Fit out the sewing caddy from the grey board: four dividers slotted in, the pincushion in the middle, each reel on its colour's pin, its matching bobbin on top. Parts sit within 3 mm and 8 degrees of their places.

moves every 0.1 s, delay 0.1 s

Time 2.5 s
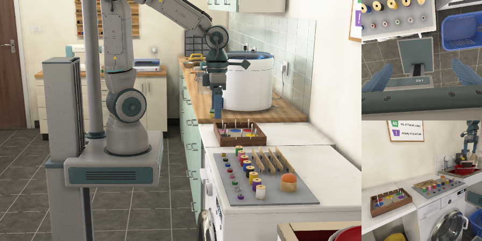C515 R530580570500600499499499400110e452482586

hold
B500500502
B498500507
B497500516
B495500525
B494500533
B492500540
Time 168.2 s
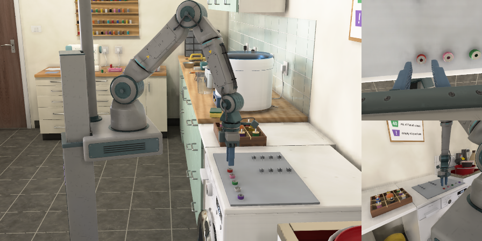C515 R549643623501600500503500400035e512507647

R500519500
R500515500
R500509500
hold
hold
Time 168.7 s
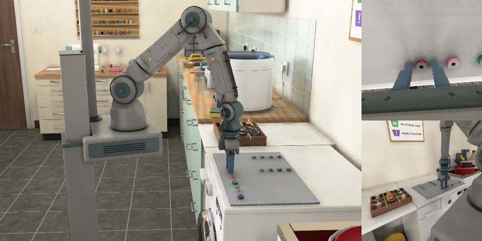C515 R549651623501600500503500400035e517512645

R500499500500500500465
hold
R500500500
hold
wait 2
R500488500e495493509
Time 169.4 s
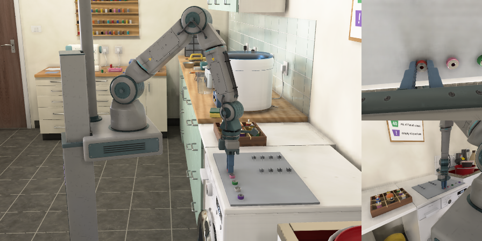C515 R549651623501600500503500400019e517512645

R500475501e488484514
R502462506e479476519
R503457513
R508462527
R512473541
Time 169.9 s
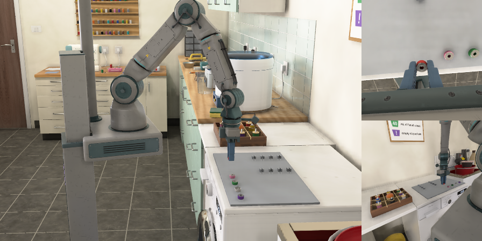C515 R550637626501600500503500400019e509504652

R515487551
R516496555
R516500556
R517501556
R517501556
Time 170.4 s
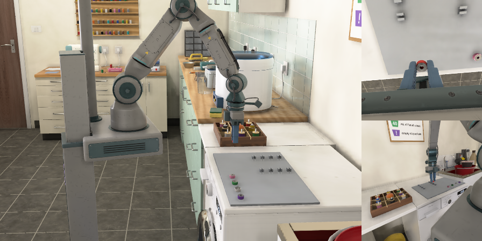C515 R557629651500600500503500400019e506501668

R516500556
R517500556
R517500556
R517501556
R517500556
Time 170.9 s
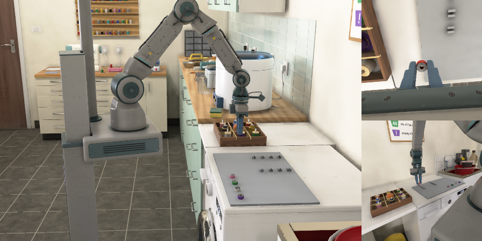C515 R566630680500600500503500400019e507504683

R516500556
R516500556
R517500556
R517500556e503520530
R517500556
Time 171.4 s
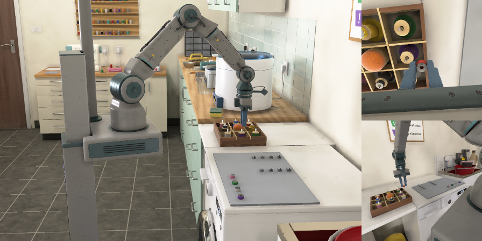C515 R574630709500600500503500400019e509512698

R516500556
R516500556
R516501556
R516502554
R515504549500499499500
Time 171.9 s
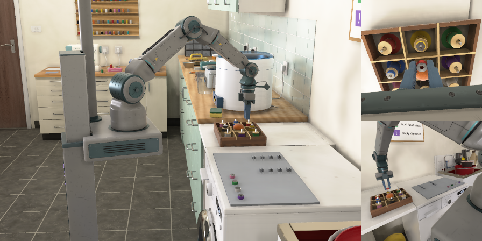C515 R582630739500600500503500400019e512525712

R511507537
R507509525
R504507512
hold
hold
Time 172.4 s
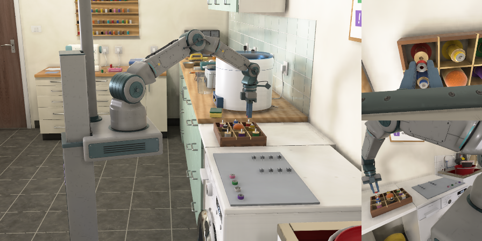C515 R587633756500600500504500400019e515538719

hold
hold
R500503500
R500507500
R500511500
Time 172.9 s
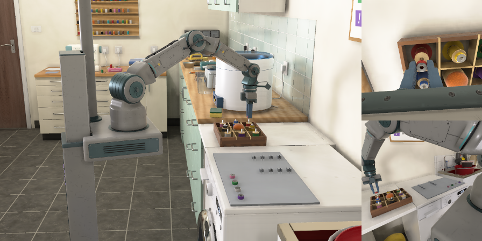C515 R587635756500600500504500400019e516539719

R500512500
R500512500
R500511499
R500507500
hold
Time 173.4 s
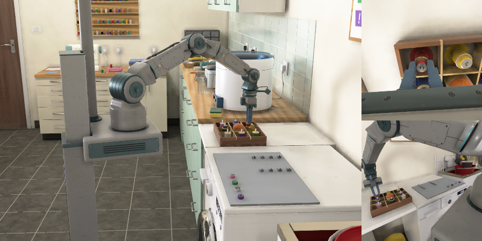C515 R587640756500600500504500400019e517541720

R500502500
hold
R500502500500500500510
hold
hold
hold
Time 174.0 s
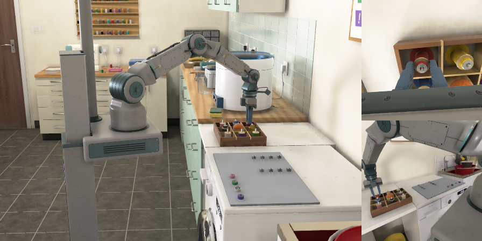C515 R587641756500600500503500400029e517542720

hold
hold
R500488499
R499477495
R495474479
R490481461500501500506
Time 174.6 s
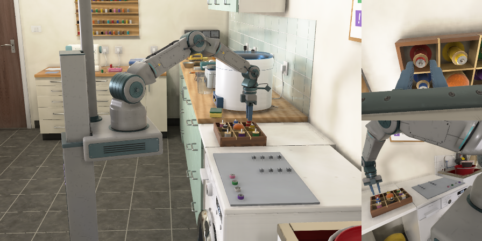C515 R587633753500600500504500400029e515536718

R487489448
R485496443
R485500442e494472477
R485500442e495475477
R485499443500500501500e496477476
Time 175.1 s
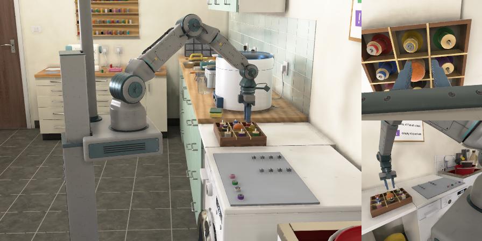C515 R580631727501600500503500400035e511521708

R485499443e497479474
R485500443
R485500443
R485500443
R485500443
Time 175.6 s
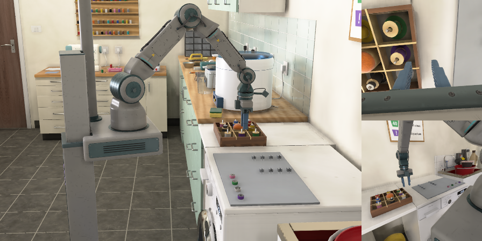C515 R573631698500600501503501400035e510510694

R485500443
R485499443
R485499443
R485500444
R485500444
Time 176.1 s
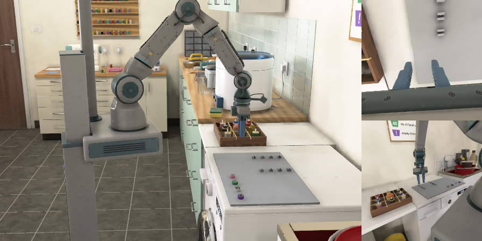C515 R565630668501600501503501400035e509504679

R485500444
R485499443
R485500443
R485500443
R485500444
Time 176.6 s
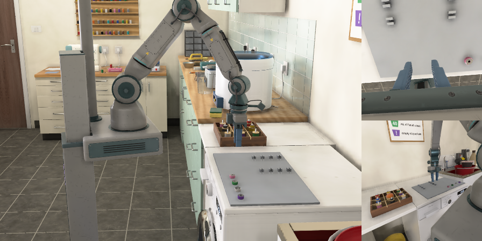C515 R557631639500600501503501400035e508502662

R486502445
R487507448
R489518456
R491526466
R495527480
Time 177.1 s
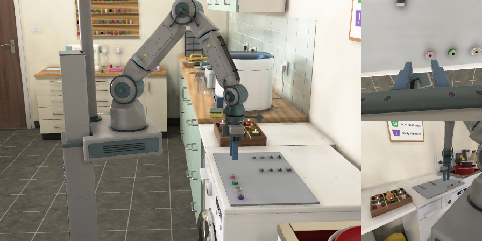C515 R551635613500600501503501400035e508504646

R498522491
R499512499
hold
hold
R500500500
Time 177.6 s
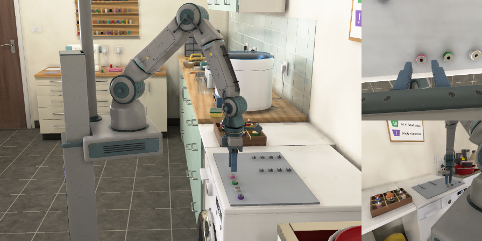C515 R550643609501600500503500400035e513510640

hold
R500505500e504504502
R500512500
R500518501
R500518500
R500512500
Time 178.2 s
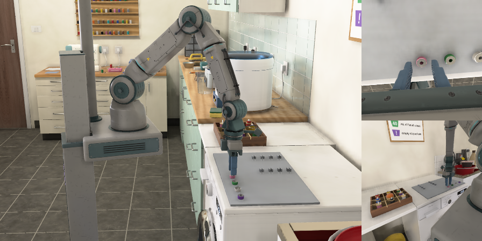C515 R550647609500600500503500400035e515513639

R500506500
hold
R500500500
R500499500500500500465
hold
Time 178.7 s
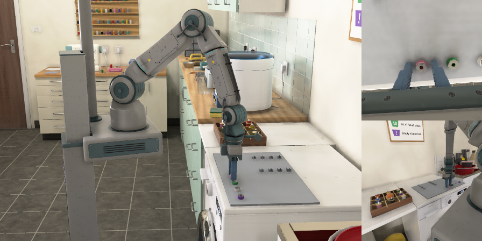C515 R550651609501600500503500400035e517515638

hold
hold
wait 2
R500489500
R500477501
R500463506
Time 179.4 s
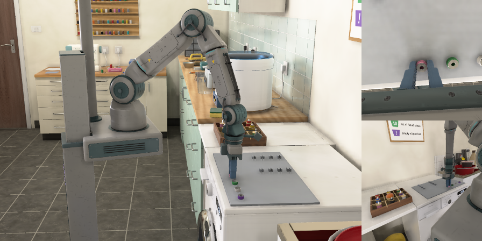C515 R550649609500600500503500400019e516514638

R500457513
R501461527
R501472540
R501486551
R502495555
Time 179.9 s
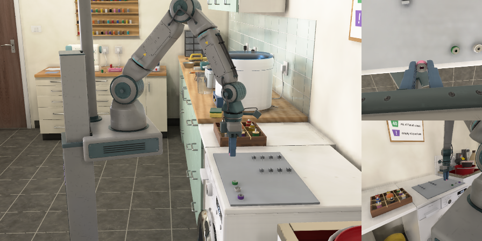C515 R550630622501600500503500400019e505500653

R502500557
R503501557
R502501557
R502500557
R502500557
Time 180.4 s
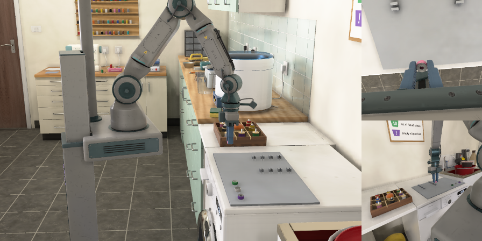C515 R551630649500600500503500400019e503499666

R502500557
R503500556
R503500556
R502500557e494505532
R502500557e494506533
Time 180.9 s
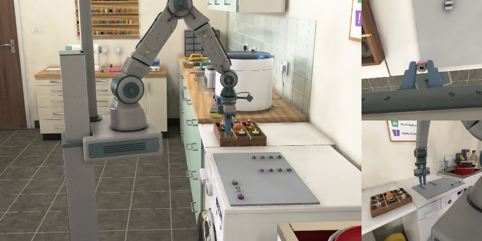C515 R552630681500600500503500400019e500500685

R502500557
R503500557
R503501557
R503500557
R503500557
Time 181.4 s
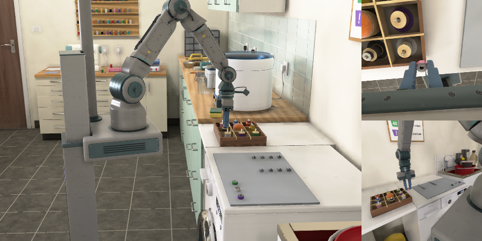C515 R553630708500600500503500400019e498503698

R503500556
R502500556
R502501556
R502502555
R502504550
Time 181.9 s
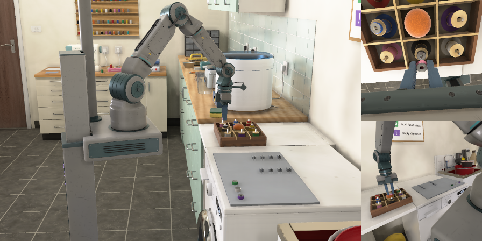C515 R554630740500600500503500400019e496512714

R502507538
R501509524
R501506511
hold
R500500500
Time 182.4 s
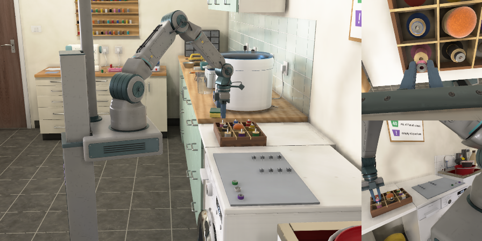C515 R555633755500600500503500400019e496518720

hold
R500501500
R500504500
R500507500
R500510500
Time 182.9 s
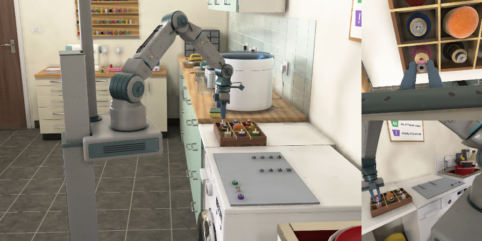C515 R555634755500600500503500400019e497518721

R500511500
R500512499
R500511499
R500507499
hold
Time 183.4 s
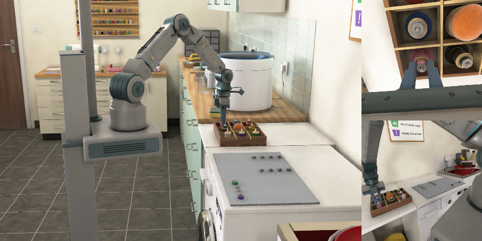C515 R555640755500600500503500400019e499521722

hold
R500502500500500500510
hold
hold
hold
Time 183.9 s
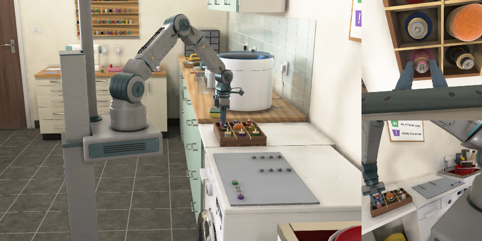C515 R555640755500600501503501400029e499521722

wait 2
R500489500
R500479497
R500475483
R499480467
R498488453e496479478
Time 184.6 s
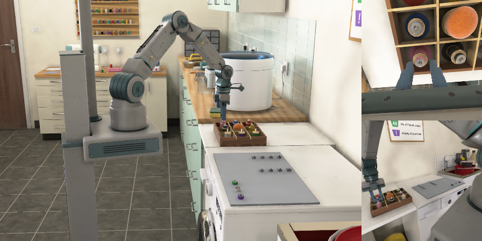C515 R555634752500600501503501400029e497517719

R498496447500500500506
R498500443
R498500443
R498500443
R498500444
